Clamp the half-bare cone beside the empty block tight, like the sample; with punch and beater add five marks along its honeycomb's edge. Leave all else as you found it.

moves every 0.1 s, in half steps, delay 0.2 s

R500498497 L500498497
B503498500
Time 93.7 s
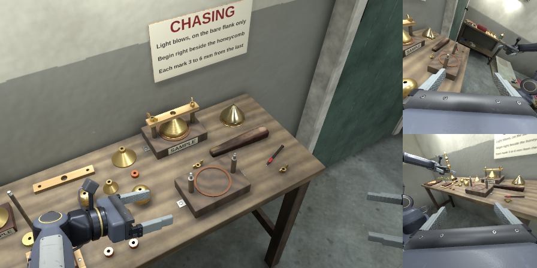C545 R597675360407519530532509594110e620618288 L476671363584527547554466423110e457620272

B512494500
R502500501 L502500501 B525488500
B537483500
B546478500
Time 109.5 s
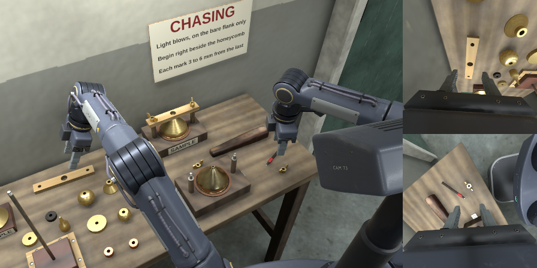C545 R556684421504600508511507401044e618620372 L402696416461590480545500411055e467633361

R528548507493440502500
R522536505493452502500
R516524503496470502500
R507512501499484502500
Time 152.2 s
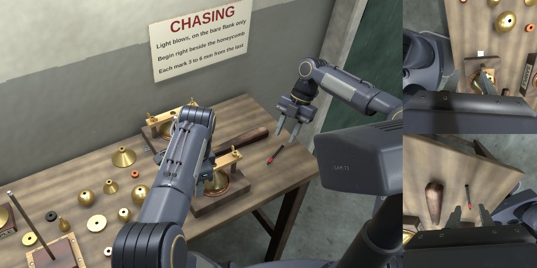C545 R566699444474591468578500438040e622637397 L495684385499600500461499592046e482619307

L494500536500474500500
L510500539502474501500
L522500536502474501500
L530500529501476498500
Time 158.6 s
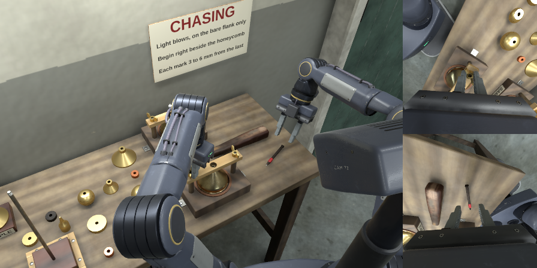C545 R565699444474591468578500438040e622637397 L493685396500600500419500558016e480618319

L500498500502574501500
L498498499500560503500
L500498497500544503500
L500498497502534501500
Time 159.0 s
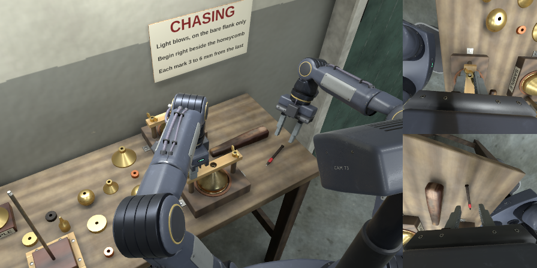C545 R565699444474591468578500438040e622637397 L493685396500600500458500591019e480618319

L500498497502532501500
L498498499499532502500
L500498500499532502500
L500498500500534503500
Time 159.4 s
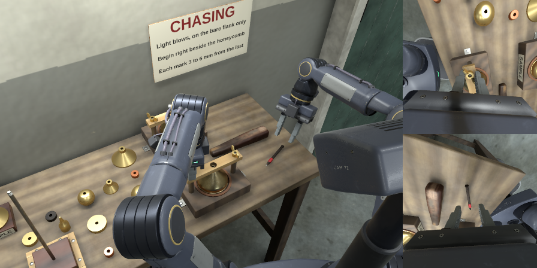C545 R565699444474591468578500438040e622637397 L493685396500600501480500598022e480618319

L501498498500492500500
hold
hold
hold
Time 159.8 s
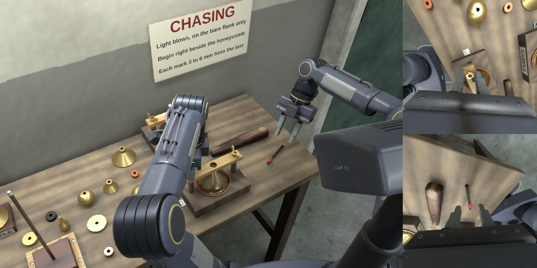C545 R565699444474591468578500438040e622637397 L493685396500600500488500599022e480618319

hold
L500500497500506500520
hold
hold
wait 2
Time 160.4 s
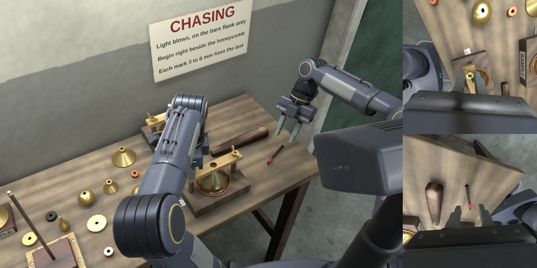C545 R565699444474591468578500438040e622637397 L493685396500600500484501599022e480618319

hold
L501494498
L501482498
L501462498503498500500
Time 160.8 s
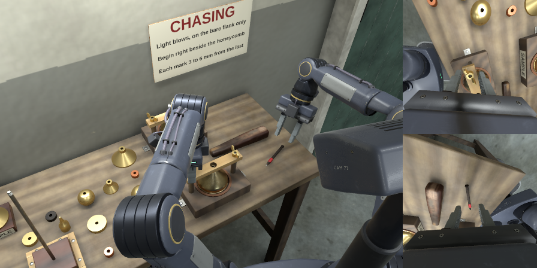C545 R565699444474591468578500438040e622637397 L493685396500600500486501599040e480618319

L501436496507492498500
L501414493511484496500
L502400491518476494500
L502400494523466490500
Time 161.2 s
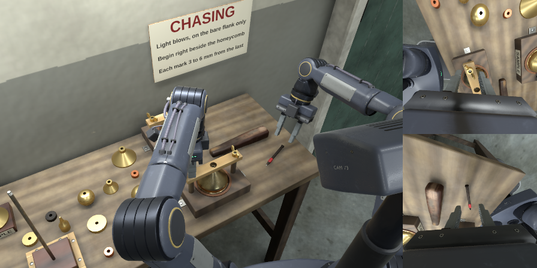C545 R565699444474591468578500438040e622637397 L493677396501600502483498599040e480618317

L499406507525454484500
L495418522526444480500
L491444537519440477500
L489466548514438473500
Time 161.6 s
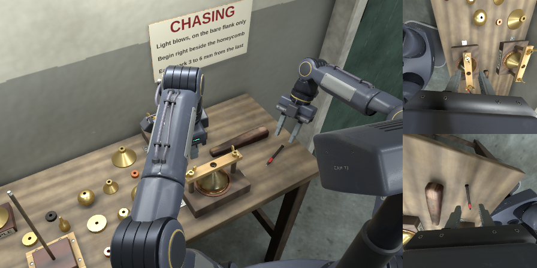C545 R565699444474591468578500438040e622637397 L493656396506598519458485590040e481619309

L489488558510438472500
L491502562505440471500
L492514568501438470500
L494522567500438472507
